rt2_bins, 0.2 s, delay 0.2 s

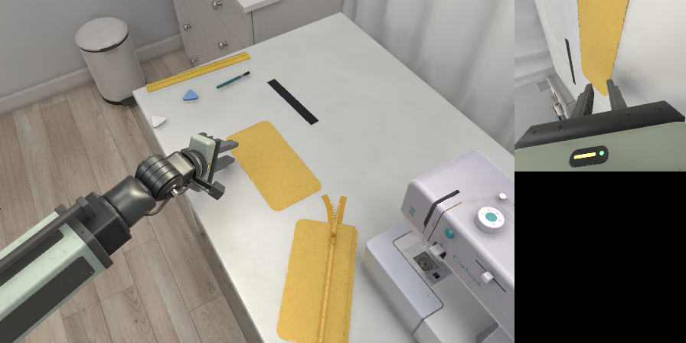R 342 -695 42, 43 -69 -58, -31 50 -81, 28. Camera -279 -494 805, 56 -24 -79, -47 -88 -6

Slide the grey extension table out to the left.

0 99 113 141 116 120 118 191
